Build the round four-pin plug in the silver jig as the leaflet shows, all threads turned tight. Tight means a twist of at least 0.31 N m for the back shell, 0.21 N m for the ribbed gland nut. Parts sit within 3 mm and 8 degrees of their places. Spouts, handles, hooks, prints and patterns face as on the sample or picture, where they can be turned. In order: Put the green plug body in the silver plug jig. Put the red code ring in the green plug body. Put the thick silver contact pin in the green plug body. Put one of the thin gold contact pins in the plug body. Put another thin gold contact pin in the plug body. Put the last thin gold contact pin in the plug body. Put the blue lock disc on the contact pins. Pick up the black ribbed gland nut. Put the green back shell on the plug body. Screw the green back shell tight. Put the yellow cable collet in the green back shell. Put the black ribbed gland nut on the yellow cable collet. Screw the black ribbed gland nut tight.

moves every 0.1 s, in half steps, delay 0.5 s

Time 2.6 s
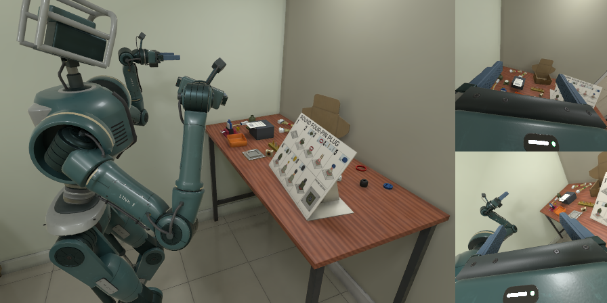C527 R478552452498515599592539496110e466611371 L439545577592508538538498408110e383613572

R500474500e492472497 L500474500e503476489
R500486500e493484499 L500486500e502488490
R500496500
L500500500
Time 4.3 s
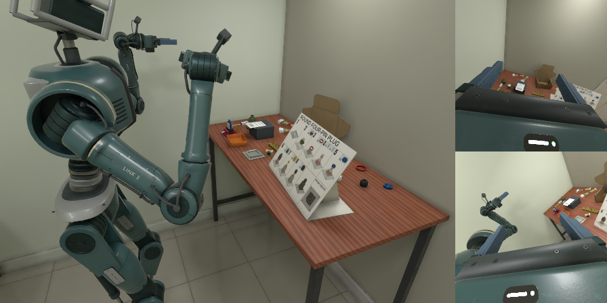C527 R483539460490515598592539503110e476598378 L434532582589507545545498411110e380601571

B536498572
B538498575
B539498578
B541499581
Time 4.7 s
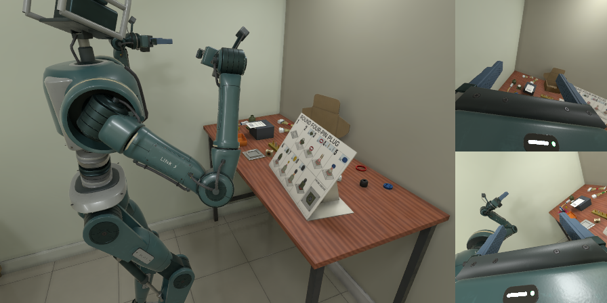C527 R490539475477515596591539516110e497598396 L425532590582507557557498418110e371601571

B542499584
B542498585
B542498584
B542498584
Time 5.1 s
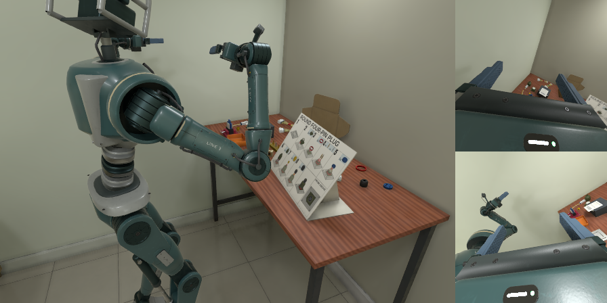C527 R497539502457515589585539535110e521598427 L409532599568508573573498432110e360601570

B542499583
B541498580
B539498577
B537498574
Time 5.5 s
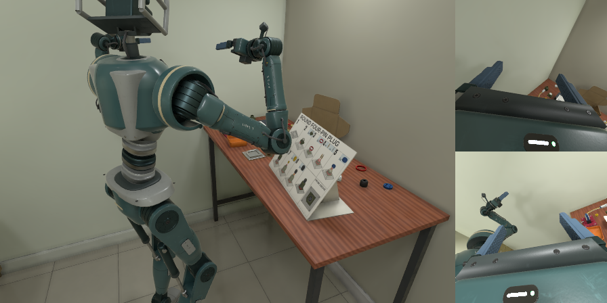C527 R497539537434515573572539557110e540598467 L385532606545508589589498455110e348601565

B535499570
B532498565
B529498559
B526498553
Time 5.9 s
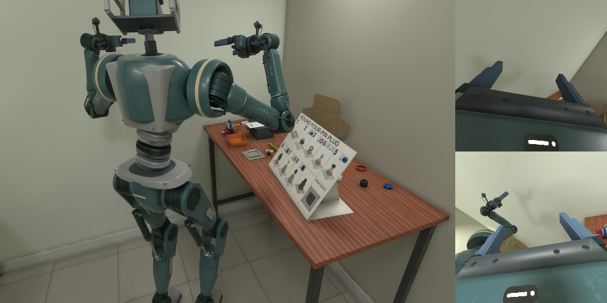C527 R489539567418515555556539573110e548598508 L365532607522508597597498478110e338601558

B523498546
B520498539
B516499531
B512499524
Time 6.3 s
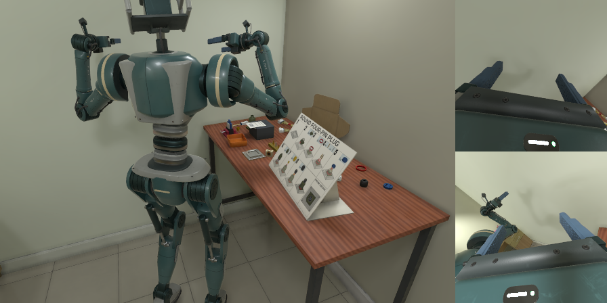C527 R478539589409515538541539583110e546598543 L347532604503508600600498497110e331601550

B508499516
B504500508
hold
hold
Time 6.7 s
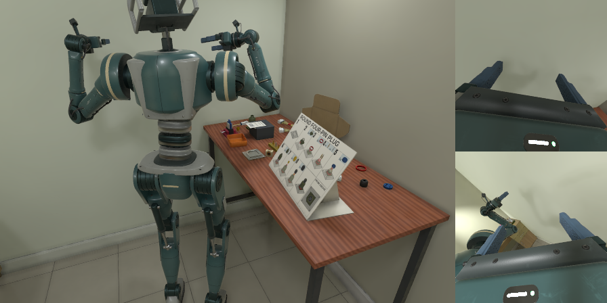C527 R469539601405515527531539587110e542598564 L337532600491508599600498509110e327601545

hold
hold
hold
hold
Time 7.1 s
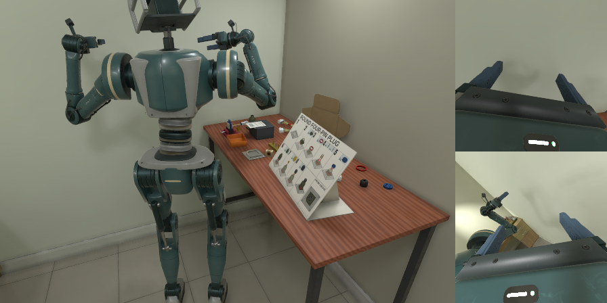C527 R466539604404515524528539588110e541598569 L335532599488508599599498512110e326601544

E497501
E483504
E458509
E428515
E397522
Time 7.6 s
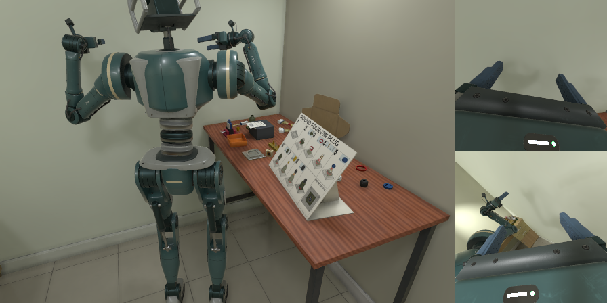C527 R466539603404515524528539588110e541598569 L335532599488508599599498512110e327601544

E371528
E351532
E339535
E334536
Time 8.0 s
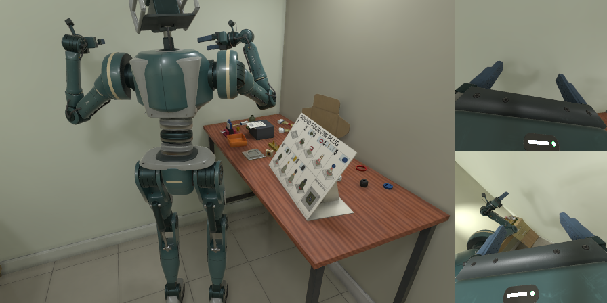C527 R466539604404515524528539588110e541598569 L335532599488508599599498512110e326601544

E339535
E351532
E371528
E397522
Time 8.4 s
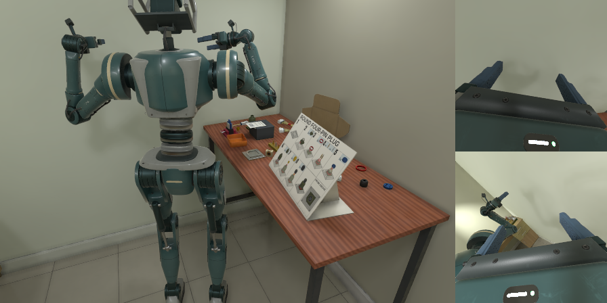C527 R466539604404515524528539588110e541598569 L335532599488508599599498512110e326601544

E429515
hold
hold
hold
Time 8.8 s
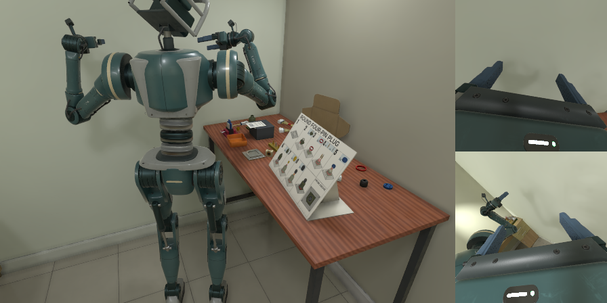C527 R466539604404515524528539588110e541598569 L335532599488508599599498512110e327601544

hold
hold
hold
hold
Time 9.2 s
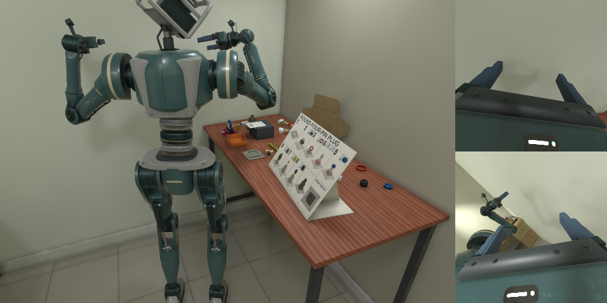C527 R466539603404515524528539588110e541598569 L335532599488508599599498512110e327601544

R506512505493502496486
R514528512487504491471
R523546521478506487500
R530562529470510483468
R537572534468514480500
R539578535464516478472
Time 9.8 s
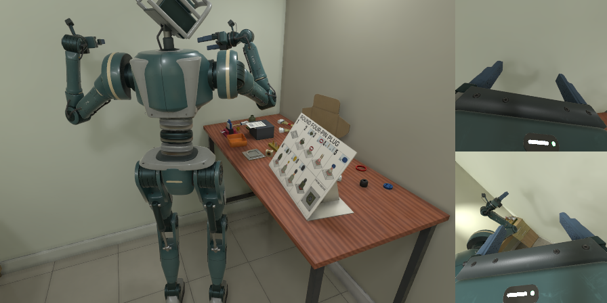C527 R467540604404517524529540587108e541598568 L335532599488508599599498512110e326601544

R540578536464518478500
R540578536465520476500e520492487
R543578535467522477500
R543578535467524477500
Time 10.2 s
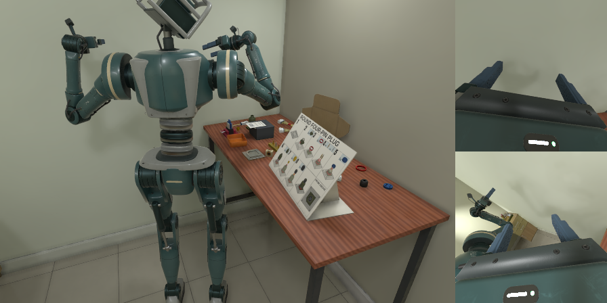C527 R474554610410536526542553573067e547597564 L335532599488508599599498512110e327601544

R543580535469526478500
R543578535471526477500
R543578535473528478500
R543576535474530476500
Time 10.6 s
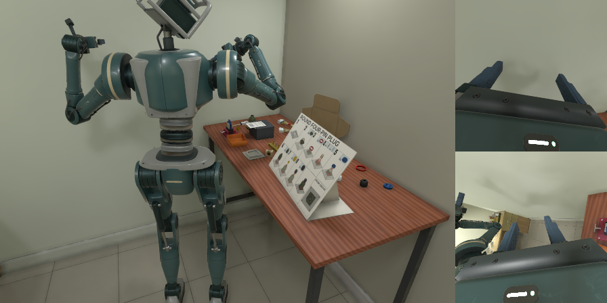C527 R481569617420554527559561553053e552595561 L335532599488508599599498512110e326601544

R543576535476532477500
R543574535478534476500
R546576534480536477500e492504507
R545574536482536478500
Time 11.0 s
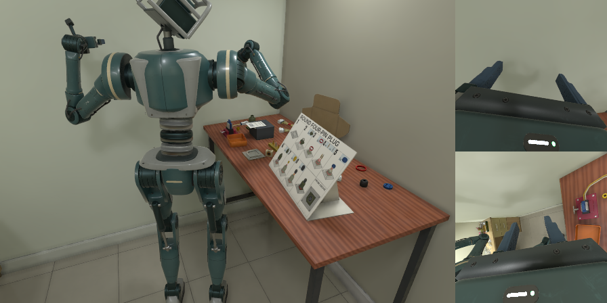C527 R490585624436572527577558527053e554593560 L335532599488508599599498512110e326601544

R543574535484536479500
R544574533485536477500
R546574534487538476500
R546572534492540476500
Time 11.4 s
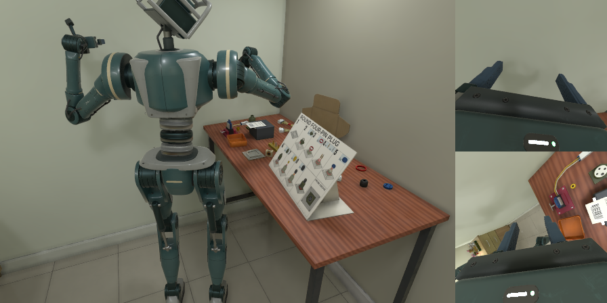C527 R500602632456586527589546497053e554593561 L335532599488508599599498512110e326601544

R544572533494538477500
R544572533495538478500
R546570534498540477500
R546570534499540475500
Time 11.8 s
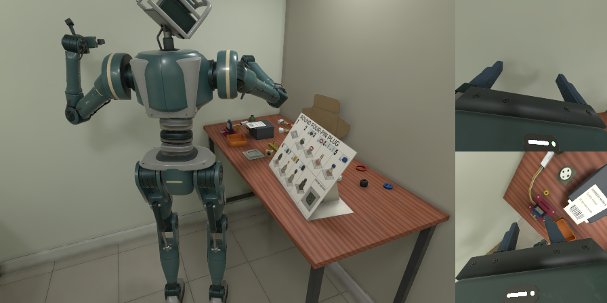C527 R511620640482595525589527464053e551594563 L335532599488508599599498512110e326601544

R546568534501538476500
R546568534504538475500
R542570532507538477500
R537568529508534479500e462502523
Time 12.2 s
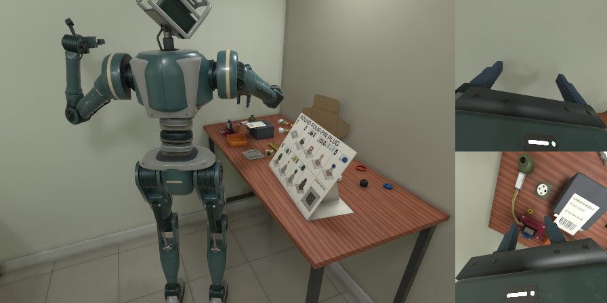C527 R519633646502597524580513442053e547595566 L335532599488508599599498512110e326601544

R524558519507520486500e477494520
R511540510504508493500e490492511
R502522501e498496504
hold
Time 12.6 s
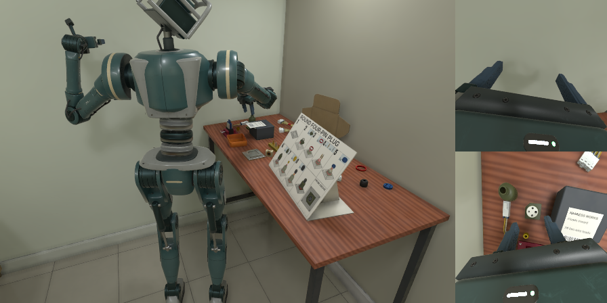C527 R529648654526594522562501421053e539597571 L335532599488508599599498512110e326601544

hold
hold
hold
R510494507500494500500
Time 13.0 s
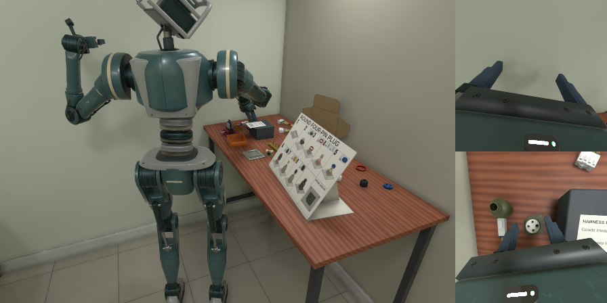C527 R532658656534591522554500416053e535596574 L335532599488508599599498512110e326601544

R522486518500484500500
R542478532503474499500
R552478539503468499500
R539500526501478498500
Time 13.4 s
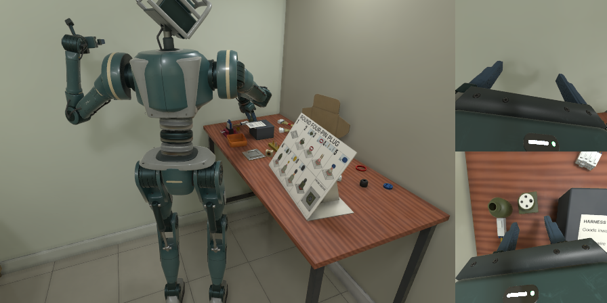C527 R532658656534591522555500416053e535596574 L335532599488508599599498512110e326601544

R514520512
R499520502500498500500
R500506500
hold
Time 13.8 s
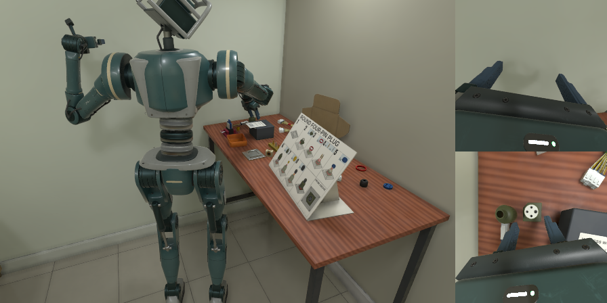C527 R540654662531591528568500426053e538593574 L335532599488508599599498512110e326601544

hold
R502510501
R504522502
R504538502
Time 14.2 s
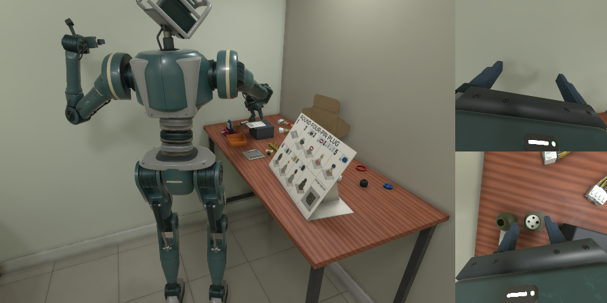C527 R541657664530591529571500429053e537593575 L335532599488508599599498512110e326601544

R504544502
R502540501
R502528501
hold
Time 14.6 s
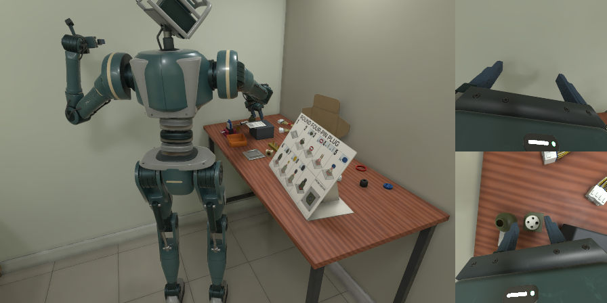C527 R542659664530591529570500429053e536594575 L335532599488508599599498512110e326601544

R500504500
hold
R498500499500500500475
hold
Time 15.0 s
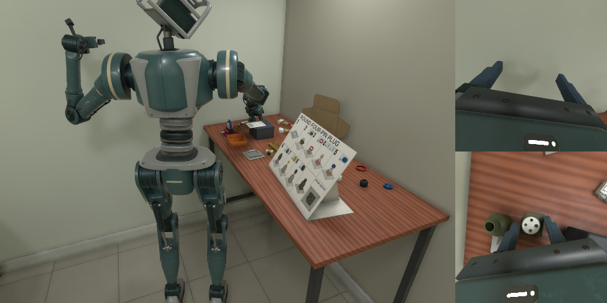C527 R543667664530591529570500429053e532595576 L335532599488508599599498512110e326601544

hold
hold
hold
hold
hold
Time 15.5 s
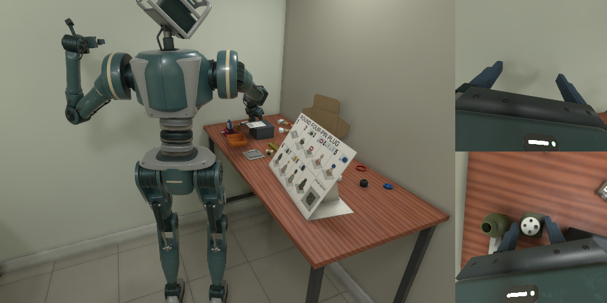C527 R542668664530591529570500429041e532596576 L335532599488508599599498512110e326601544

hold
R500484500
R500464500
R502432501
R502408501
R500392500
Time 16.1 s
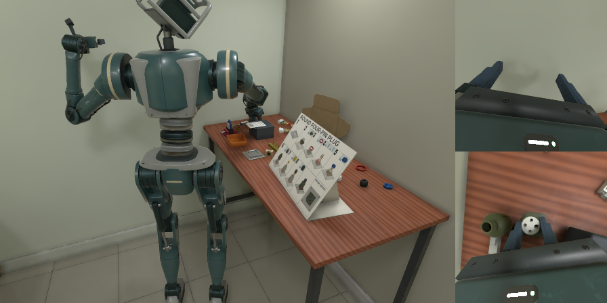C527 R542667664530591529570500429036e532596576 L335532599488508599599498512110e326601544

R498390499
R500392500
R500400500
R500424500
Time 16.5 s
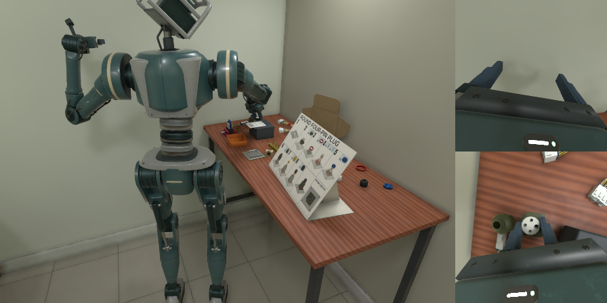C527 R543654664530591530570500429036e538592575 L335532599488508599599498512110e326601544

R500450500
R500478500
hold
R500500500
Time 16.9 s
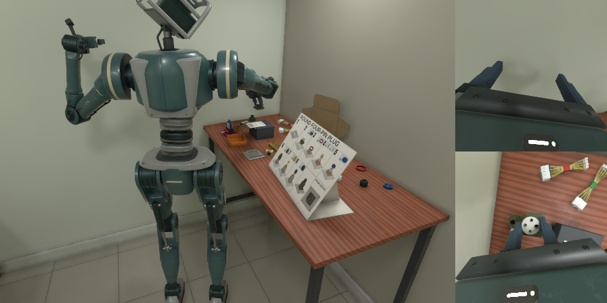C527 R543632664530591530570500429036e544584575 L335532599488508599599498512110e326601544

hold
B499500499
B493497495
R500500500 B482491488
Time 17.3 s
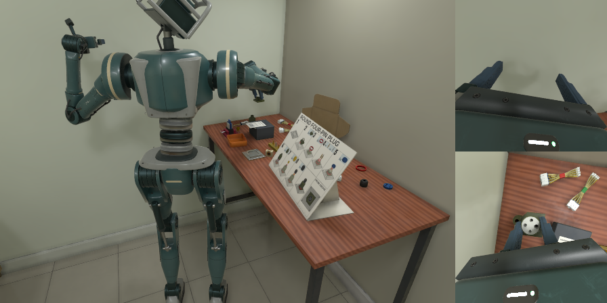C527 R543625664530591529570500429036e545582575 L335532599488508599599498512110e326601544

B468484480
B457479473
B449476468
B445475465
B444475465
B448476468
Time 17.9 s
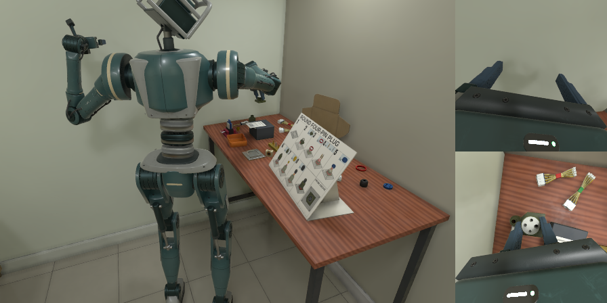C527 R550625654531591528568499427036e550582565 L341533596491508599600498509110e331601541

B455479472
B466484478
B478489485
hold
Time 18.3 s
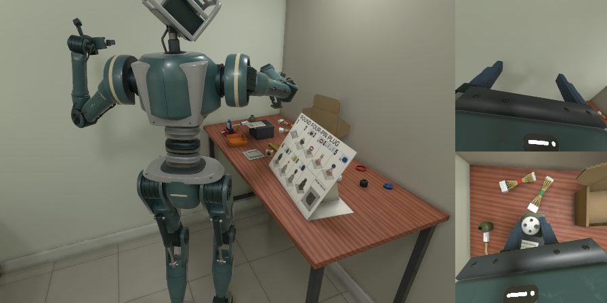C527 R571625623533591526561500421036e564582530 L357532583500508600600498500110e343601528

hold
hold
hold
hold
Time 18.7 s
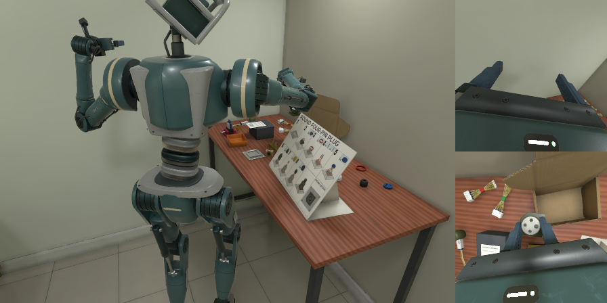C527 R587625592535591523555500416036e571582506 L371532570508507599600498492110e351601519

hold
hold
hold
hold
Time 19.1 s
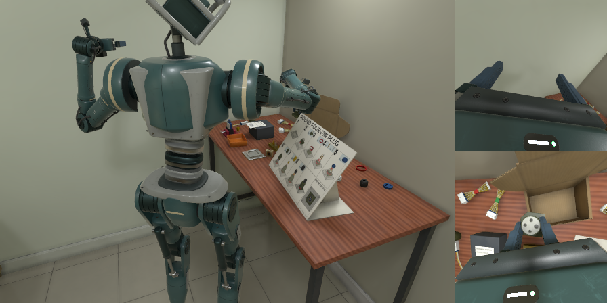C527 R587625593535591523555500416036e571582506 L370532571508508599600498492110e351601519

hold
R495500503500496500500
R483500510500484500500
R466500520500466500500e504492499
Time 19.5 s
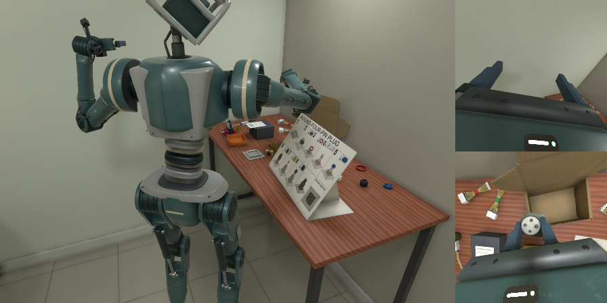C527 R587625593535591523555500416036e571582506 L371532571508508599600498492110e351601519

R445504527500448500500e511480497
R425510526500432500500e514480493
R409522515500422500500e518482488
R396536502500416500500e522480481
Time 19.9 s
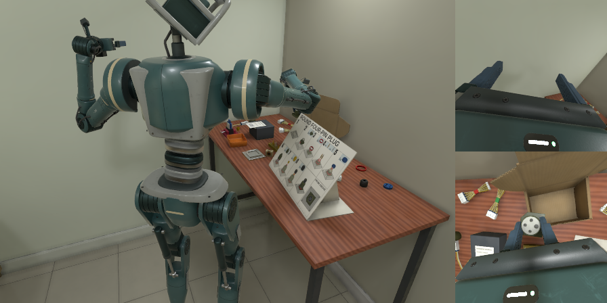C527 R586625594534591524559500419036e571582506 L371532571508508599600498492110e351601519

R389550481500414500500e522482481
R388560460500416500500e523482477
R394566441500420500500e523482477
R404566425500426500500e520484478
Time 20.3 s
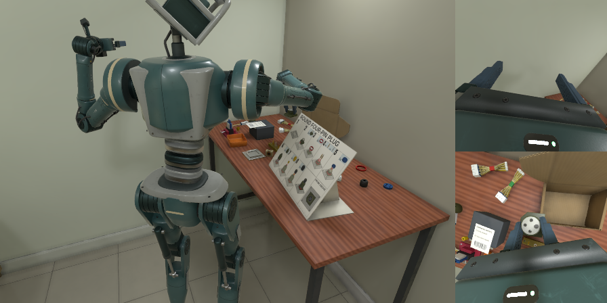C527 R573627598522591535585499448036e574578504 L371532571508508599600498492110e351601519

R415562415499436502500e518484480
R429554415499446502500e515484483
R442546421498456499500e512488485
R456534432500466500500e509490488
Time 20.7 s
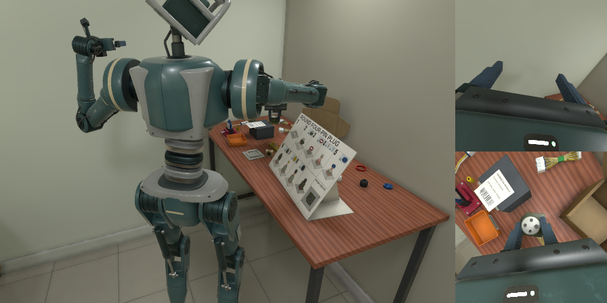C527 R547640590495591541599499514036e579574500 L371532571508508599600498492110e351601519

R470524449500478500500e506494491
R483514471500488500500e503496497
hold
R499500498
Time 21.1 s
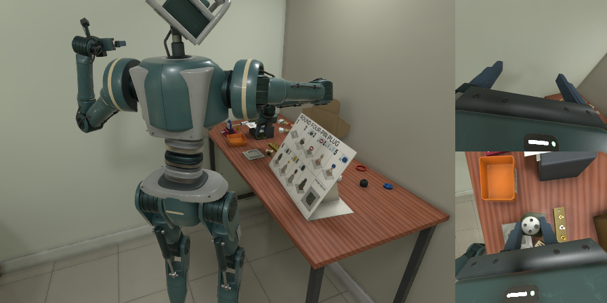C527 R533651574479591536587500550036e582571496 L371532571508508599600498492110e351601519

hold
hold
R497514497498498499500
R493530496
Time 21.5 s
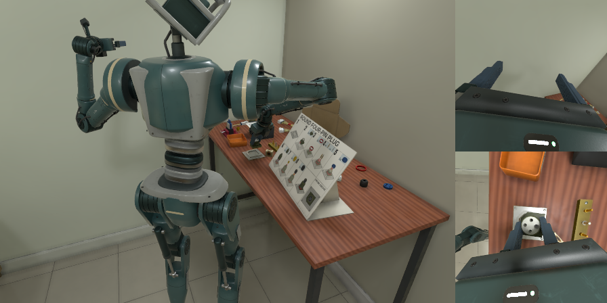C527 R527655565474591533579500562036e583570495 L371532571508508599600498492110e351601519

R489536493500498500500
R489532493500498500500
R495520497
hold
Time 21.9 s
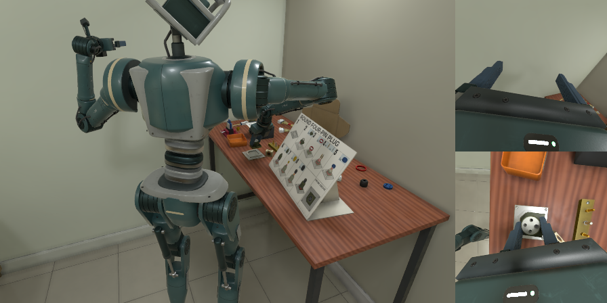C527 R527656564474591533578500562036e583570495 L371532571508508599600498492110e351601519

hold
hold
hold
hold
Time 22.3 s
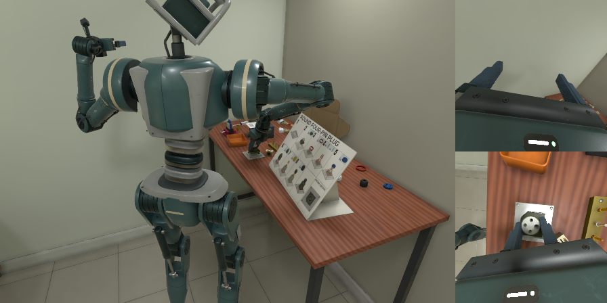C527 R525662563474591532577500563036e581574497 L371532571508508599600498492110e351601519

hold
R500500500
R500504500499498502500
R500510500
R500512500500500500500
R500512500
R500512500
R500512500
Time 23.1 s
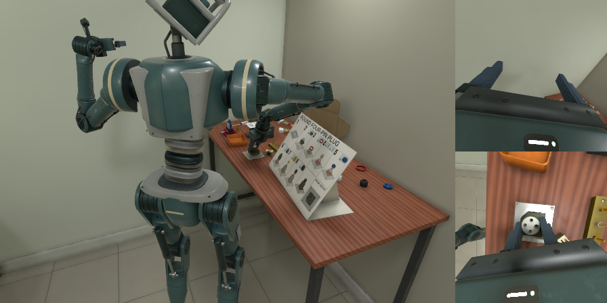C527 R525663563473591531577501564036e581574497 L371532571508508599600498492110e351601519

R500508500
hold
hold
R500500500
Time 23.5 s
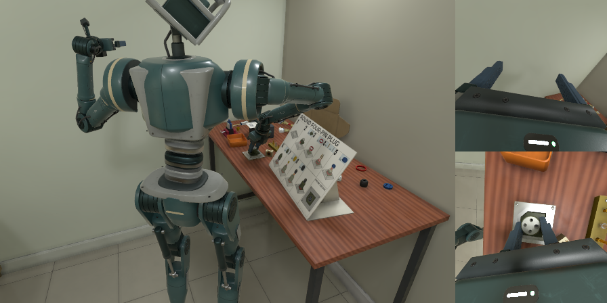C527 R525665563473591532577501564036e580575497 L371532571508508599600498492110e351601519

hold
hold
hold
R500500500500500500513
hold
